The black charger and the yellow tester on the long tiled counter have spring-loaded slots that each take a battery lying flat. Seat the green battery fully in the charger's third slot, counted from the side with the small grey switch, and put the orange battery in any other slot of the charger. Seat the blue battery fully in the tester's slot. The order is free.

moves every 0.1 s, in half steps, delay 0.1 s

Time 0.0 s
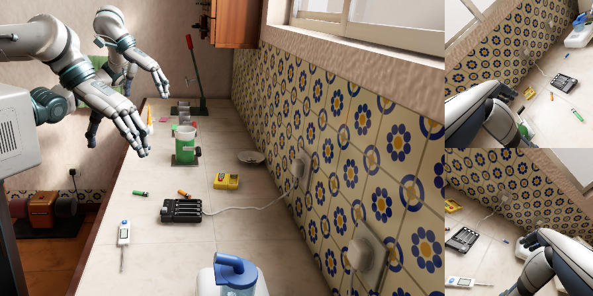C523 R452568408500600500599500484093t515490622i521603619m504605623r487605619l472601598e344529387 L448565499500600500401500515093t515510622i521397619m504395623r487394619l472398598e404564575

hold
Lm500501500
Li498500500m500515501r500508502l500502501
Li496500500m500539494r500536501l501519507
Li495500500m501557477r501558485l504543503
Lm502550466r503560464l508560482
Lm502529471r504537462l509547467
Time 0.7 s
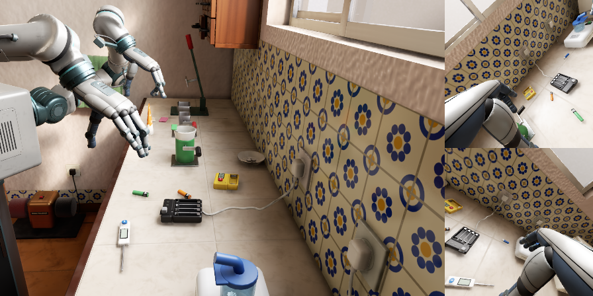C523 R452568408500600501599500484093t515490622i521603619m504605623r487605619l472601598e344529387 L448565499500600500401500515070t515510622i516397619m505453604r489453606l476442602e404564575

Lr503515473
Lm501503494l503506488
Lr500501495l501501498
L500498500l501501498
L501494497502500495500r500501498
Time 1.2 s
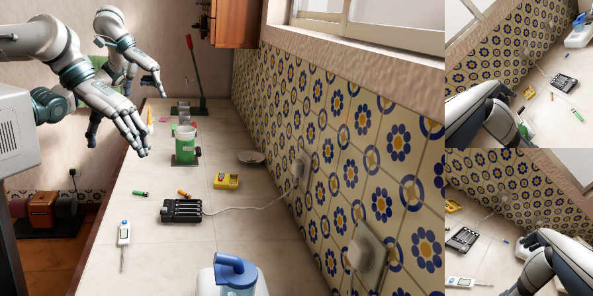C523 R452568408500600501599500484093t515490622i521603619m504605623r487605619l472601598e344529387 L448564499500600500401500515065t515510622i516397619m507464587r491468580l481467574e404564575

L502484495504500485500l501501498
L502470490505502475500l501500498
L502456486504502464500r500500499
L499442480506504454500
L494428474508504445500e502478490
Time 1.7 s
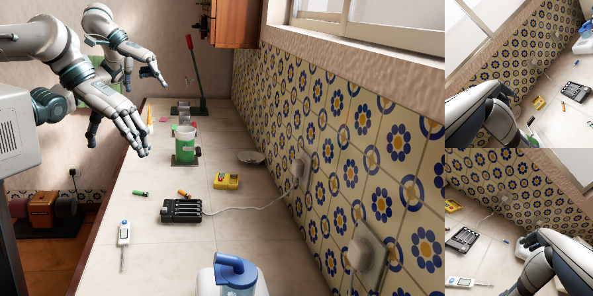C523 R452568408500600500599500484093t515490622i521603619m504605623r487605619l472601598e344529387 L449554496527596504405526518065t515510622i516397619m507464587r491469578l481468571e403559574

L490416467506506436500
L489410456502510429500
L495418451498512434500
L509438451493514445500
L525464456487516462500
